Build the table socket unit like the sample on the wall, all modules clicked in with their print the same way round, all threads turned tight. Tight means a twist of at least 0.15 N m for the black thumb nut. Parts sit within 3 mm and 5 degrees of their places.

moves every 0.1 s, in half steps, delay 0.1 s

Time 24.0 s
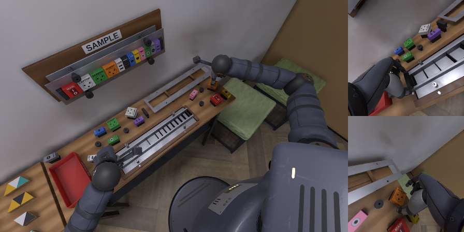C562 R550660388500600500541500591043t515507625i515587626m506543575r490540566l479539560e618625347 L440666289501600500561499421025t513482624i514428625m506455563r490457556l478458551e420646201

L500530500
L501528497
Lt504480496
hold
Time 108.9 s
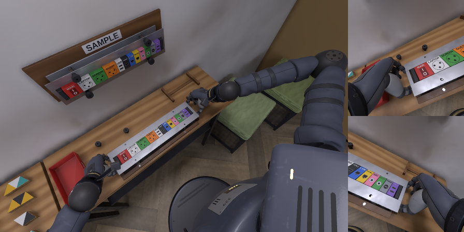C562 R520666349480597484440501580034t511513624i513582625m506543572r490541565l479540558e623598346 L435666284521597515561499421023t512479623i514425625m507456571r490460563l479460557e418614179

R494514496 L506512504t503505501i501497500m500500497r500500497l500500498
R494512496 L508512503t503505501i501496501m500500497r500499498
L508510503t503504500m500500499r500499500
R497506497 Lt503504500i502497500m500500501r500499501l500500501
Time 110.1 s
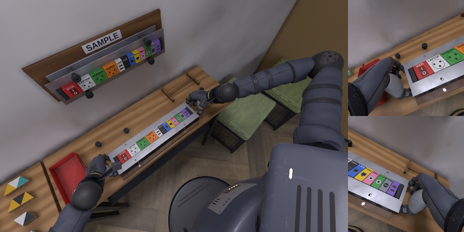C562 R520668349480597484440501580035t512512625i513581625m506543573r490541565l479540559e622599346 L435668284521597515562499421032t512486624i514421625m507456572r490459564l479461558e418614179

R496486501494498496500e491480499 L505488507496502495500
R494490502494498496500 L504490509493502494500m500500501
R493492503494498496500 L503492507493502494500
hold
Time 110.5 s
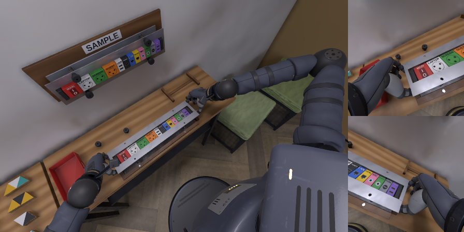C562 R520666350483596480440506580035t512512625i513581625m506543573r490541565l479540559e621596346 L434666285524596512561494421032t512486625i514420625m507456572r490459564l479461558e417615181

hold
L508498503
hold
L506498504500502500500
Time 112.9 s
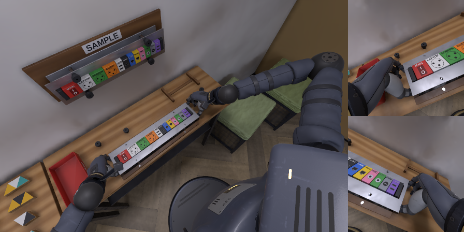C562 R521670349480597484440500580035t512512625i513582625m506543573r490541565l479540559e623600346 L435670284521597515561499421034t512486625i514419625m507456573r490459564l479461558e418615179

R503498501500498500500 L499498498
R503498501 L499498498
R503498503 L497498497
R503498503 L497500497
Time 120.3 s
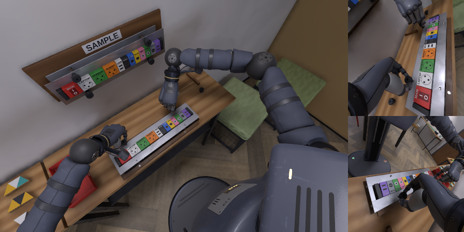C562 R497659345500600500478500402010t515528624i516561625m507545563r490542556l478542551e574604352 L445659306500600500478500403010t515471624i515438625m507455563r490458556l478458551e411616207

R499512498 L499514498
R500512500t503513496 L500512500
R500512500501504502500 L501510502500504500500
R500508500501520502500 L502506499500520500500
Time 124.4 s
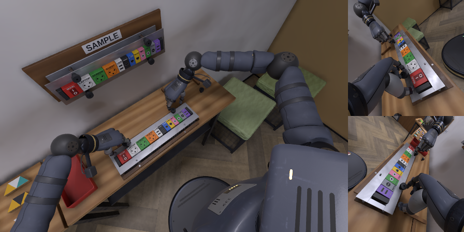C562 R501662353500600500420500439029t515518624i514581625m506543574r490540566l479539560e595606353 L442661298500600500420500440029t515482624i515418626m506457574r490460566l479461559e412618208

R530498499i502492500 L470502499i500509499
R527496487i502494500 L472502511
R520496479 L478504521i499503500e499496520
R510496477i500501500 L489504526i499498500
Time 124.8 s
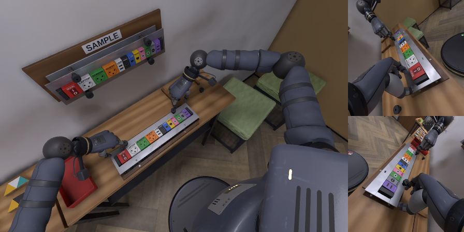C562 R506662353500600500420500439025t515518624i516573625m506543574r490540566l479539560e600604353 L436662298500600500420500440024t515482624i516428625m506457574r490460566l479461559e412618209

R499496475i500503500 L500504528i499495501
R491498476i499503500 L512504525i499495501
R482500481 L522502519i499492501
R474502489i499506500 L530502512i499490501
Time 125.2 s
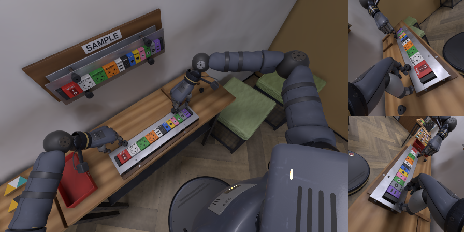C562 R506661347500600500421500439024t515518624i516570625m506543574r490540566l479539560e600603353 L436662304500600500421500439023t515482624i515431625m506457574r490460566l479461559e412618213

R470502501i498509501 L534500500i500489501
R468502512i498512501 L532498488i501491501
R473504525i497513501 L522498479
R477506535i496516502 L508498476i501501500
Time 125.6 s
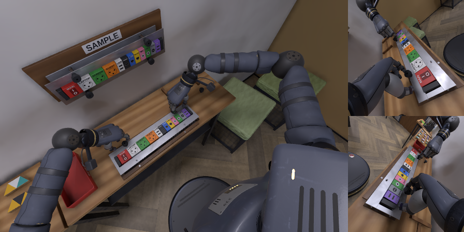C562 R502661347501600499421500438022t515518624i518567624m506543574r490540566l479539560e595604353 L443661303499600500420500440029t515482624i515419626m506457574r490460566l479461559e412618213

R487510537i496514501 L493502477i500504499
R504508537i496504500 L487502477i500505499
R522502524i497498500e515494499 L483498483i500507500
R528496511i500493500e523492498 L476498488i500509500
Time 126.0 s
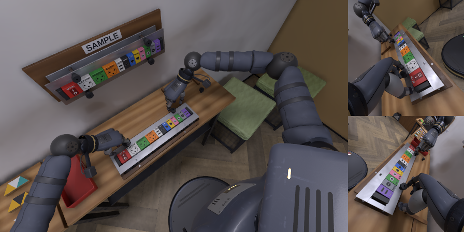C562 R501663353500600500421500439032t515518624i514586626m506543574r490540566l479539560e595605353 L442662298500600500420500440029t515482624i515418625m506457574r490460566l479461559e412618207

R527496498i502489500 L470502499i500509500
R526496490i503487500 L469504510
R522496479i503491499 L480504521
R513496472 L492502524i500498500e499494524
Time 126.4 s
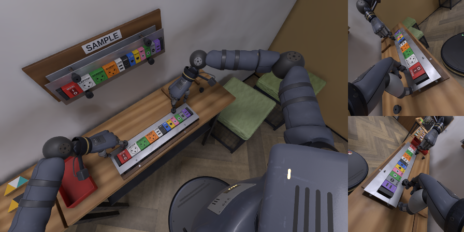C562 R506662353500600500420500440026t515518624i514575625m506543574r490540566l479539560e600604353 L436662298500600500420500440025t515482624i515428625m506457574r490460566l479461559e412619209

R500496472i500499500 L502502527e499496526
R489498476i500503500 L510502526i499494500
R480500482i499504501 L521502520i499491500
R475500490i499507501 L530502512i499489501
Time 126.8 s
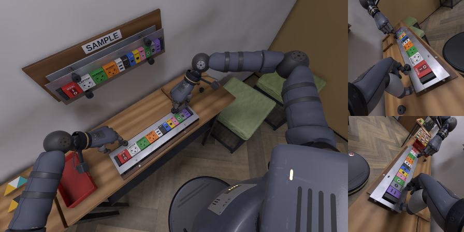C562 R506661347500600500421500439023t515518624i516569624m506543574r490540566l479539560e600603353 L436662303500600500421500439022t515482624i516432624m506457574r490460566l479461559e412618213

R470502501i498510501 L534500500i499487501
R470502512i497511501 L532498490i500489501
R475504525i497513501 L524498478
R479506536i495512501 L508500476i501501500
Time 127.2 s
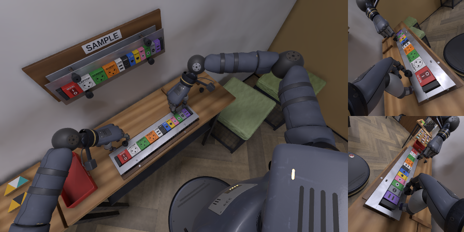C562 R502661346500600499421500438026t515518624i518576625m506543574r490540566l479539560e595604353 L443661303499600500420500440029t515482624i514418625m506457574r490460566l479461559e412618213

R493508537i496502500 L495500476i501505500
R510504531i498497500 L491498478i501508500
R522498519i501494500 L484498480i501509500
R525496510i502493500e523494498 L473500487i500510499
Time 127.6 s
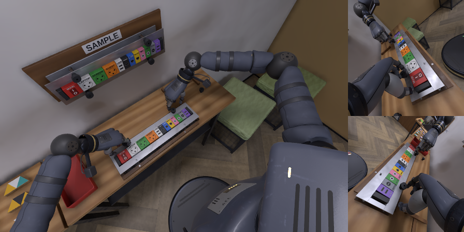C562 R501663353500600500421500439030t515518624i513583626m506543574r490540566l479539560e595606353 L442661298500600500420500440029t515482624i515419626m506457574r490460566l479461559e412618208

R525498499i503492500 L470502499i500509499
R526498490i503492499 L472504511
R522496479i503494499 L482504520i499500500
R513496472 L490502523i500497500
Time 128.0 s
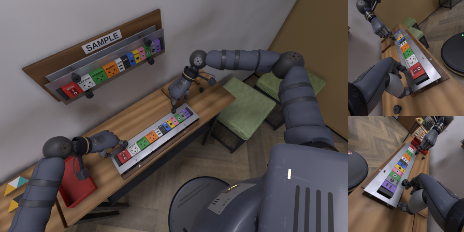C562 R506662353500600500420500440026t515518624i515574625m506543574r490540566l479539560e600605353 L436662299500600500420500440024t515482624i516428625m506457574r490460566l479461559e412619209

R501496474i500501500 L501502525i499495501e499498526
R491498476i499503501 L510502526i500494501e499494526
R480500482 L521502522i499492501
R472500489i498506501 L531502514i499490501
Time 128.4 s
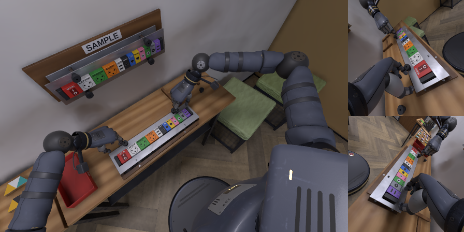C562 R506661347500600500421500439024t515518624i516570625m506543574r490540566l479539560e600604353 L436662304500600500421500439023t515482624i516431625m506457574r490460566l479461559e412618213

R464500497i498509501 L540498504i499489501
R460498502i497510501e462490502 L542492499i500491500
R469496508i497510500e475494501 L529494497i501496500
Ri498503500e487498501 Li501502500
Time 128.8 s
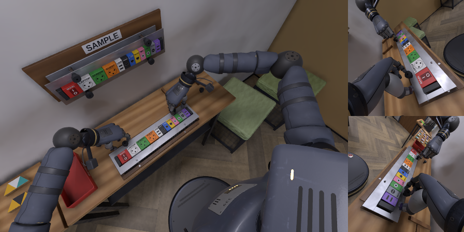C562 R500661346500600500421500439028t515518624i515578626m506543574r490540566l479539560e593603353 L444661305500600500420500440028t515482624i514420625m506457574r490460566l479461559e412618215

R498500501i500498500 Li501505500
Ri501496500 L502498499i500505500
hold
hold
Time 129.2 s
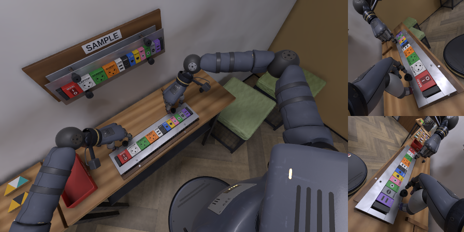C562 R499661347500600500421500439027t515518624i515577626m506543574r490540566l479539560e593603353 L444661305500600500420500440027t515482624i515424625m506457574r490460566l479461559e412618215

R505506518i500499500 L498502484
R510510532 L493504466
R515508533 L490502463
R517506528i500495500 L485500472
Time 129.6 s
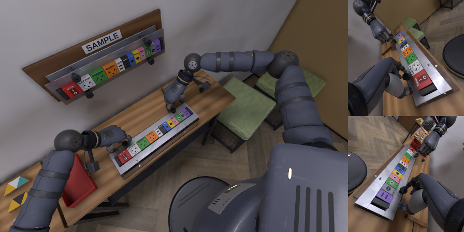C562 R500662351500600500421500439029t515518624i515581626m506543574r490540566l479539560e594605353 L443662300500600500420500440028t515482624i514420626m506457574r490460566l479461559e412618210

R522504519i501493500 L478500481i501506499
R528502511i502491499 L472500489i501507499
R532500499i502491499 L470500501i500507499
R527498487 L473502513i499505500
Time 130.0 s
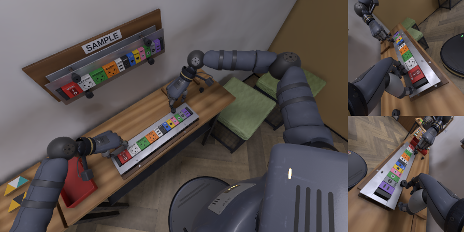C562 R504662354500600500420500440027t515518624i515576625m506543574r490540566l479539560e598605353 L439662297500600500420500440026t515482624i516424625m506457574r490460566l479461559e412618207

R520496479 L482504520i499500500
R510494475i500502500e512488498 L490506525i500498500
R499496475i500503501 L502504527i500496500
R489498476 L512502525
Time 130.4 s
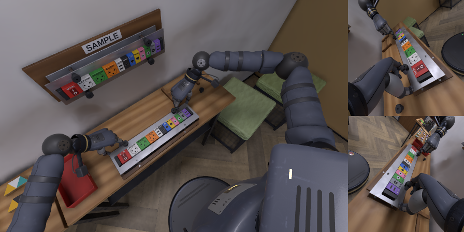C562 R507661350500600500421500439025t515518624i516573625m506543574r490540566l479539560e601604352 L435662301500600500420500440024t515482624i516429624m506457574r490460566l479461559e412619211

R480500482i499503500 L522502519i499492501
R474500489i499506500 L532502511i499490502
R470502501i498509501 L533500498i499489502
R470504512i498510501 L531498486i501491501
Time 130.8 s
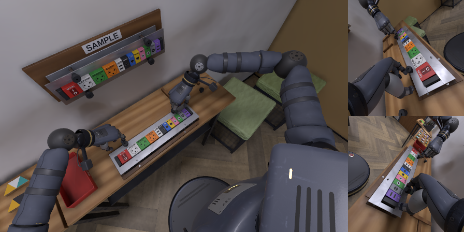C562 R504662346501600499421500439023t515518624i517569624m506543574r490540566l479539560e597604353 L439662305500600501421500439026t515482624i514424625m506457574r490460566l479461559e412619214

R476504526i497512501 L521496477
R482506537i496507500 L510498475i502502500
R498506535i497499500 L497500475i501504500
R513502529i498496500e506498500 L491498476i501507500e500492472
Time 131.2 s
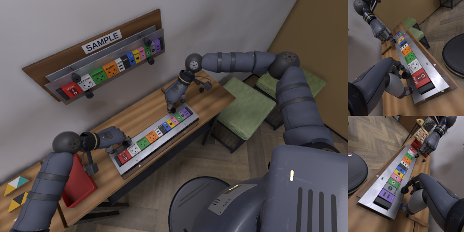C562 R500662351500600500421500439030t515518624i514584625m506543574r490540566l479539560e594605353 L443662300500600500420500439030t515482624i515417626m506457574r490460566l479461559e412618209

R522500517i499495500 L482498481i500509499e500492478
R525498510i501492500 L472500489i500509499e500492489
R528498500i501491500 L470502501i499509499e500500500
R528498489i502491500 L473502513
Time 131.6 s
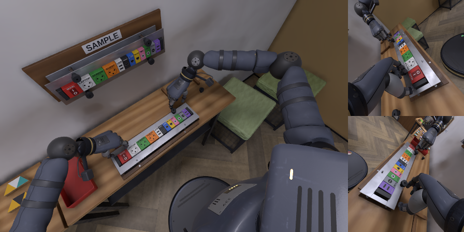C562 R504662354500600500420500440029t515518624i513581625m506543574r490540566l479539560e598605353 L439662297500600500420500440026t515482624i516425625m506457574r490460566l479461559e412617207

R522496479i502493500 L484502519i499500500
R513496472 L492502524i500497500
R502496467i501500500 L501504525
R496496463i500502500 L512504525i500495500
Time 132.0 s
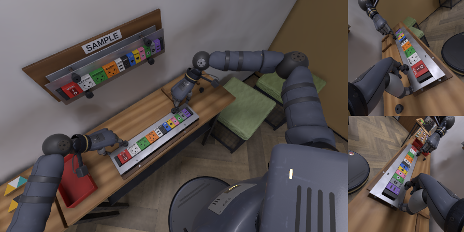C562 R508661350500600500420500439025t515518624i515573625m506543574r490540566l479539560e602604352 L436662301500600500420500440024t515482624i516429625m506457574r490460566l479461559e412618211

R483498472i500503500 L522502519i499493501
R466498485e471490503 L531500514i499490501
R460500501 L541496506i500489502
R464498512 L546492497i501489501
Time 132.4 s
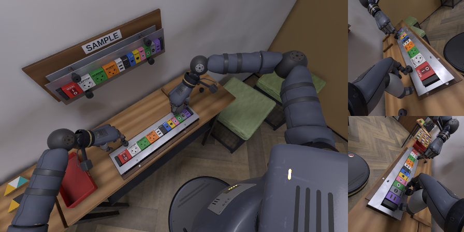C562 R502661345500600500421500439027t515518624i515576626m506543574r490540566l479539560e596603353 L439662305500600500421500439025t515482624i514427625m506457574r490460566l479461559e412618214

R481500512 L534492493i501495501
L512494498i500501500
Li500505500
hold
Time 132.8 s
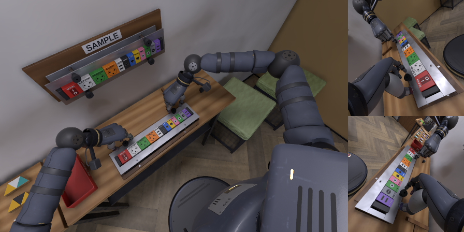C562 R499661347500600500421500439027t515518624i515576626m506543574r490540566l479539560e593603353 L444661304500600500420500439028t515482624i515420626m506457574r490460566l479461559e412618215

R499500498500496500500t500504500i500496500 L501500502500496500500t500497500i500504499
R498500494500476500500t500505500i500494499r500500499 L506500504500478500500t500499500i500503499
R493502492500452500500t501520496i502480495m500500498r500501498l500501498 L511504506500458500500t500490499i501512498m500500499r500500499l500500499
R493504494500428500500t500503500i500496500m500501500r500501500l500501500e435518499 L508504503500436500500t500498500i500502500m500500501r499500500l500500501
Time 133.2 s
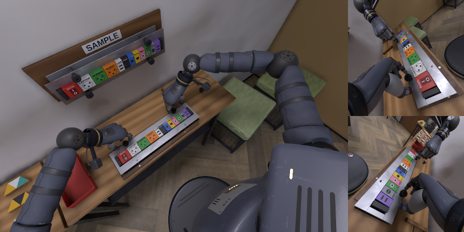C562 R499661346500600500428500430020t515522624i516571625m506543574r490540566l479539560e589606353 L445661305500600500427500431024t515480624i515426625m506457574r490460566l479461559e412618213

R499502496500410500500t501513497i502486497m500501498r500500499l500500499e419514495 L503502501500420500500t501490499i501509499m500500499l500499500
R502500499500414500500t499491502i499506501m500500501r500500501l500499501 L500498500502414499500t502477494i503521494m500500497r500499498l500499498
R502500499500432500500i499506501 L502498499502412499500t500495499i500505499m500500499r501500500l500500499
R501500502500452500500t499491502i498508502m500500502 L500500500500410500500t499509501i498494501m500500502r500500501l500501501
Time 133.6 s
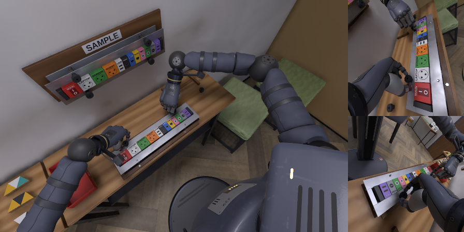C562 R498662345500600500479500402013t516527624i516568625m506543573r490540565l478539559e573608352 L446662305500600500476500403008t516469623i517435624m506457572r490459564l479460558e412615207

R500500500500474500500t499497501i499502501 L500500500500408500500t500511502i498493502m500500502l500500501
Ri500499500 L500500500500404500500i499494501m500500501l500500501
L501498502500400500500t500502500i500499500
Rt500501499 L501498502500400500500
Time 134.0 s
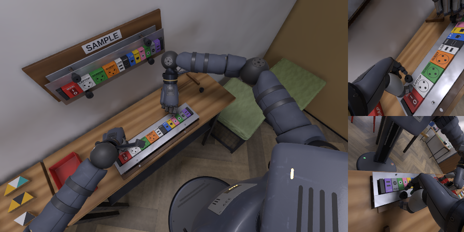C562 R498662345500600500496500400021t515521625i515572626m506544574r490540566l478539560e570609351 L446662305500600500542500409022t515479625i515427626m506457574r490460566l478461559e412617217

L501500502500416500500t500499500i500501500
L500500500498438501500e511502568
Re502492499 L500500500498466501500
hold
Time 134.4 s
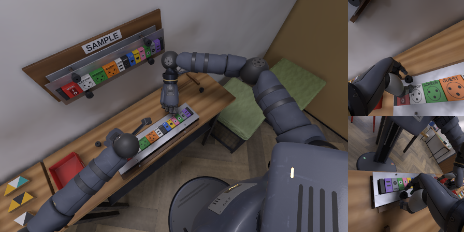C562 R498662345500600500495500400020t515522624i515572626m506544574r490540566l478539560e570609351 L446662305500600501583500444021t515478624i515428626m506457574r490460566l478461560e414618230

hold
hold
Rt500503500i500494499 L502500499500498500500t500495500i500505500
R498500501502498499500t500504500 L504500499i500506500
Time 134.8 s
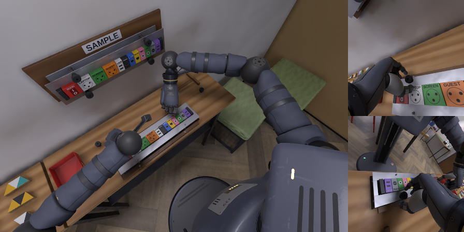C562 R498662345500600500495500400020t515522624i515572626m506544574r490540566l478539560e570608351 L446662305500600500584500446020t515478625i515428626m506457574r490460566l478461560e414617230

Ri500494500 Lt500495500i500506500
R500500500500500500500t500503500i500496500 Lt500495500i500506500
Rt500503500i500496500 Lt500495500i500501500
R501500502t500503500i500501500 L500500500498502501500t500495500
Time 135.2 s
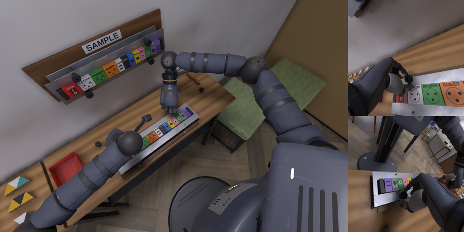C562 R498662345500600500496500400013t515527624i515566626m506544574r490540566l478539560e570608351 L446662305500600501585500447011t515471625i515434626m506457574r490460566l478461560e414617231

Rt500503500i500501500 Lt500495500
Rt500504500 Lt501490497i502515496m500500499r500500499l501500499
Lt502479492i504526491m500500497r500500497l501500497
Rt500503500 Lt503471487i506533486
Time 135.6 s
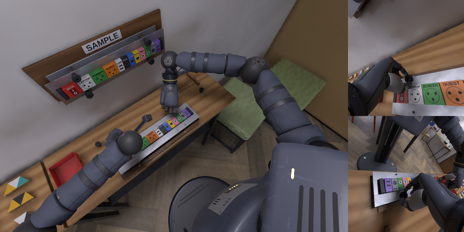C562 R498662346500600500496500400010t515531624i515567626m506544574r490540566l478539560e570608351 L446662305500600500584500446007t515468624i515435626m506457573r490460565l479461558e414617231

Rt500505499i500492498 Lm500500497r500500497l501500497
Rt501516495i502481494m500500497r500500498l501501498 Lt504470487m500500497r500500497l501499497
Rt503526489i505471488r500500497 Lm500500497
Rt503528488i505470488m500500497r500500497l501501497 Lm500500497r500500497l500500498
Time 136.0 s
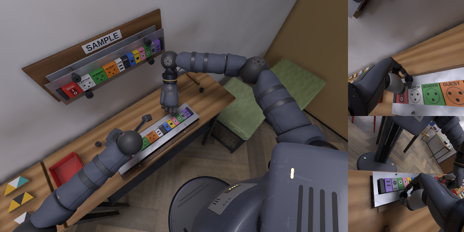C562 R498662346500600500496500400007t515533624i515565625m506544572r490540564l479539558e570608351 L446662305500600500584500446006t515468624i515436625m507457569r490460561l479460555e414617231

Rt503528488m500500497r500500497 Lm500500497l500500498
R500498500500504500500m500500497r500500497l500500498 L502500499500502500500m500500497r500499497l500500498
R502498499500522500500i502471487m500500497r500500497l500500498 L502500499500520500500
R502500499500544500500t506528488m500500497r500500497l500500498 L502500499500544500500t503471487m500499497r500499498l500499499
